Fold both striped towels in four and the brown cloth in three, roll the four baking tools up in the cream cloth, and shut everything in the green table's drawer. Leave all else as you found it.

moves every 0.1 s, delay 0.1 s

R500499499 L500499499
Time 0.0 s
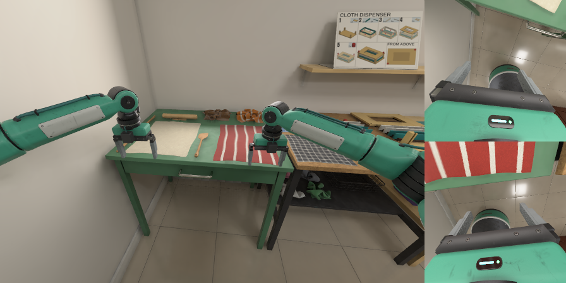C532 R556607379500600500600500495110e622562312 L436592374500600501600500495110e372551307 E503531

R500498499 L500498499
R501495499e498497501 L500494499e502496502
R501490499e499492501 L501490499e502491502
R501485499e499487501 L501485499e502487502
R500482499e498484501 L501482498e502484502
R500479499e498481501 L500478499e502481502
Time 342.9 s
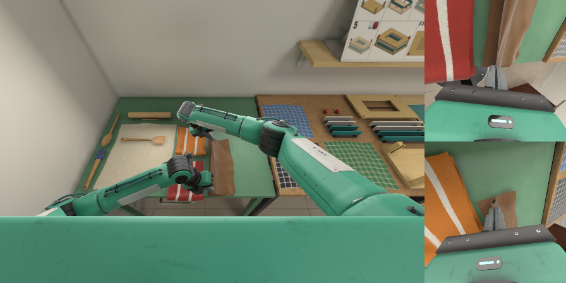C555 R503673373553585499585447499002e548603322 L503672308552585500585448500003e389634269 E500555

R498508499501499492500 L498508500501499492500
R499505499501500495500 L499506499501499495500
L500503499500500497500
hold
hold
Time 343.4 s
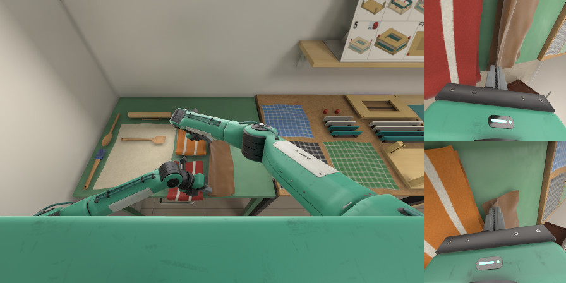C555 R502676373562579500579438499002e540603320 L502676308562579500579438500003e386634265 E500555

hold
hold
L501499499
R501499499 L502499498
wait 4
R501499499500500500523 L501499499500500500523
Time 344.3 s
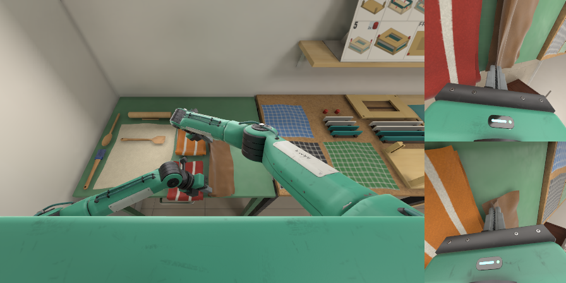C555 R502676373561579500579439499002e540603320 L502675308562579500579438500003e386634265 E500555

hold
hold
hold
hold
hold
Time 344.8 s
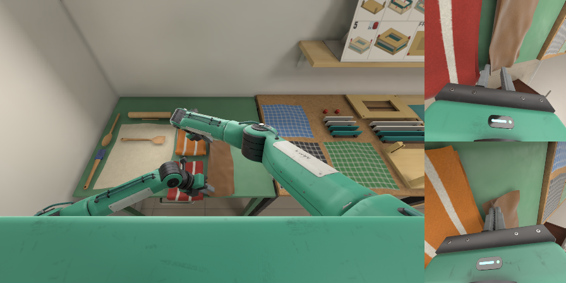C555 R502676373561579500579439499010e540603320 L502675308562579500579438500026e386634265 E500555

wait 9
R502499499
hold
hold
hold
R497496499 L498497499
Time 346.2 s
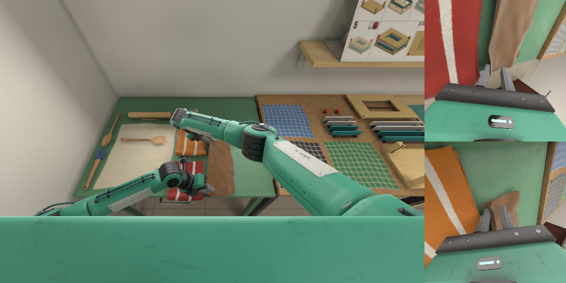C555 R502676373561579500579439499025e540603320 L502675308562579500579438500026e386634265 E500555

R492493499 L493494499
R486489499 L488490499
R483486498500499500500 L483487499500500501500
R484481498499497503500 L479483500500500503500
R488477498499495508500 L475480501500500505500
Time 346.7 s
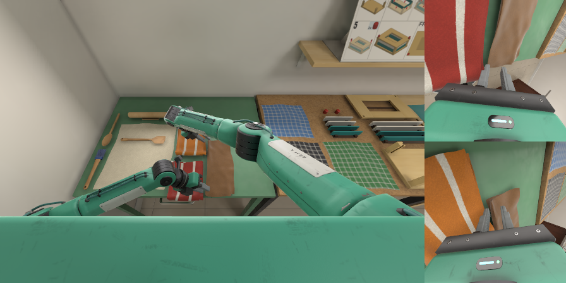C555 R496671373561579500579439501025e535601320 L496671308561579500579439500026e381631264 E500555

R494474498499492511500e531492514 L475479502500500507500
R496472496499491513500e537491514 L476477503500501508500
R497471493499490514500 L477477503500501508500
R498472492498490514500 L478479503500500508500
R499475492498492513500 L482483503500500508500
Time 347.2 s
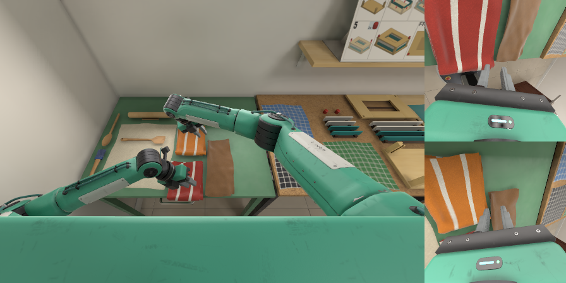C555 R492657371542590507589457515025e551598326 L482660310551586500586449499026e373621267 E500555

R500479492499493511500 L487486504500500506500
R501485493499495508500 L492489503500500505500
R501489495499496506500 L495492502500500504500
R500494497
R501497498
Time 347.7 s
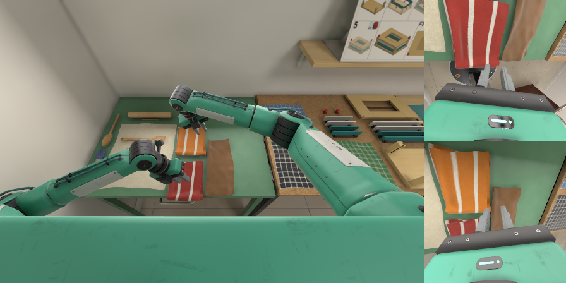C555 R491649368526596509593473526025e564597327 L476654312542591500591458500026e370617271 E500555

hold
hold
R505499499500498500518 L498498505501500501514
R510498498500495501500 L494497512502499502500
R515498497501492501500 L489496519503499503500
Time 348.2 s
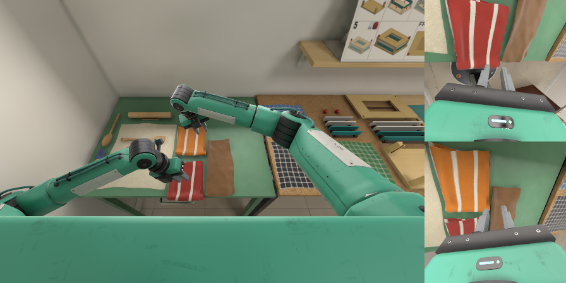C555 R493648368525596510592473529043e567597327 L475653314541591501591459499040e370616272 E500555

R519497496501490501500 L485495525504499504500e496489510
R523496495501487502500 L480494532505498505500
R525495496501485502500 L477494536505498506500
R524496496501485502500e532494498 L475494537506498506500
R520496496500485502500e529493498 L473495537506498507500
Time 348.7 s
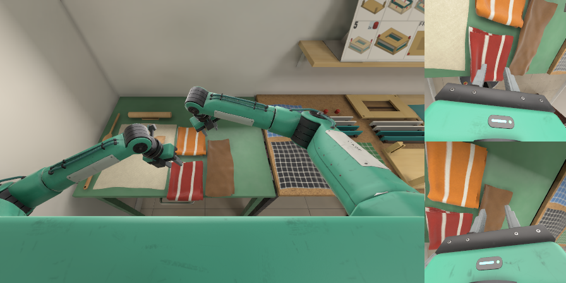C555 R503647366520597516584475547043e579597327 L465651329533594509594467499040e368611276 E500555

R516497497500485502500 L471497537506498507500
R512498498501485501500 L471498536505498507500
R509499499501488500500 L471499535504499507500
R508499499501490499500 L470499535503499508500
R507499499501491499500 L469499534503500508500
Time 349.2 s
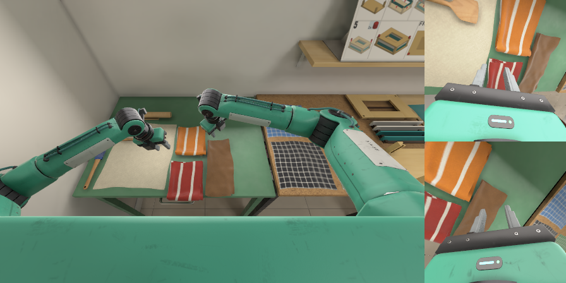C555 R510646365513597522569475568043e592594325 L448650351520596518598480500040e366605281 E500555

R506499499501490499500 L469500533502500508500
R506499499501490499500 L467501532502500508500
R506499499502491499500 L468501531502500508500
R505499499502491499500 L466501531503500508500
R504499499501491499500 L466501530503500507500
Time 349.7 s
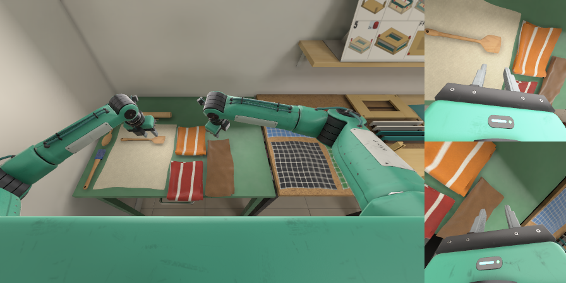C555 R513646365511596527557472577043e596592325 L432651367508597521600493499040e367602284 E500555

R504499499501491498500 L465503529502499508500
R503499499501491498500 L465503528502499508500e503493510
R502499499501492499500 L469503524502500507500
R502499499501494500500 L473502519502500506500
R501499499501495500500 L481503513502500504500
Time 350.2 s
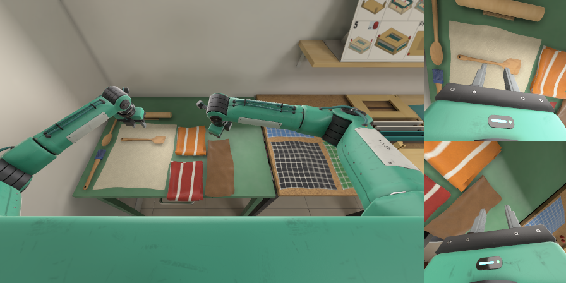C555 R514646365509595530544469585043e599591324 L414653382495597524600505499040e368599288 E500555

R501499499 L486501510502500503500
R501499499500498500500 L492500505
L498499501500500501500
hold
hold
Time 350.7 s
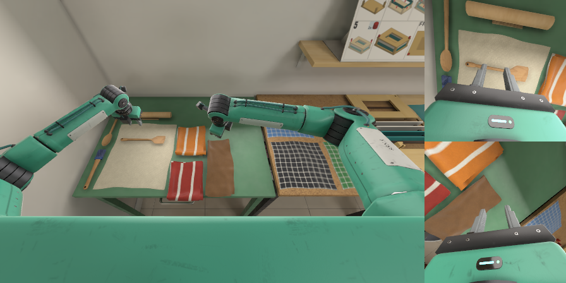C555 R514646365508595530540469586043e600590324 L409654385492596526600509499040e368598289 E500555

hold
L502498499e507513499
Le514527496
Le520534494
Le522533495
Le525533495
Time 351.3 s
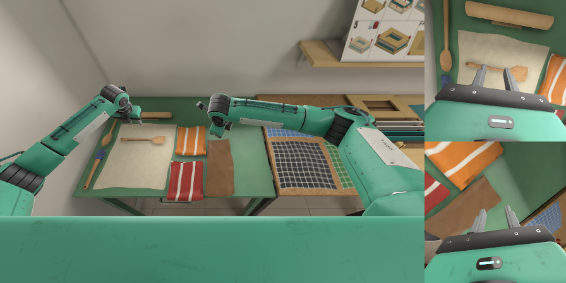C555 R514646365508595530540469586043e600590324 L409654385492596526600508499040e375611287 E500555

Le528533496
Le531533497
Le534531499
L502499500e536529500
Le538525501
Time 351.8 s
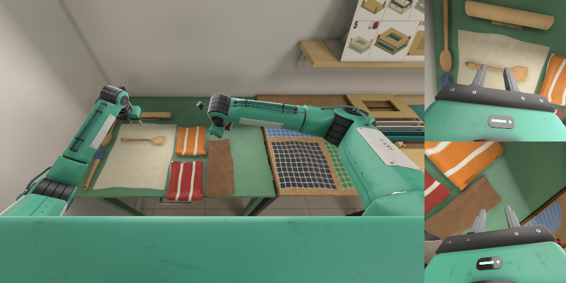C555 R514646365508595530540469586043e600590324 L409654385492596526600508499040e387624284 E500555

Le541524502
Le542521503
Le543518504
Le531510504
hold
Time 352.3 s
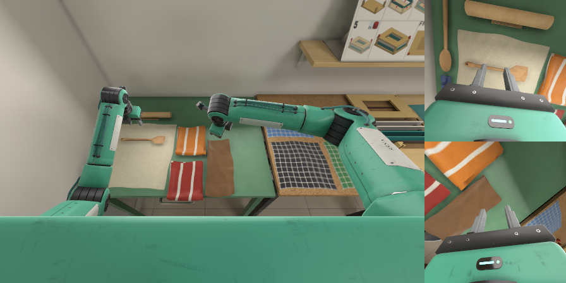C555 R514646365508595530540469586043e600590324 L409654385492596525600508500040e410637285 E500555

hold
hold
L495498500500500501488
L489498501
L481500502499500501500
